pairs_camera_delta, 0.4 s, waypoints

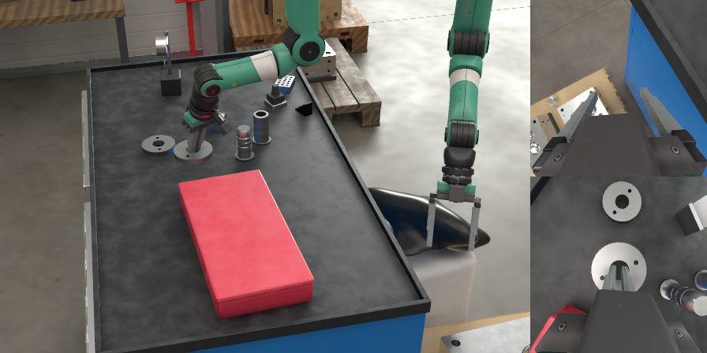R -182 -69 1956, -22 63 75, 74 -39 54, 10. L 416 150 1723, -8 99 10, -98 -9 17, 80. Base. Camera 1099, -2 -83 -56

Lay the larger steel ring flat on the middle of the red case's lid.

R: position x=+38 y=+15 z=-99 rotation rx=-0.7 ry=-14.7 rz=-9.6 grip=+13 | L: position x=-1 y=+0 z=+0 rotation rx=+0.0 ry=+0.0 rz=+0.1 | base forward=+0 left=+0 turn_left=+0.0
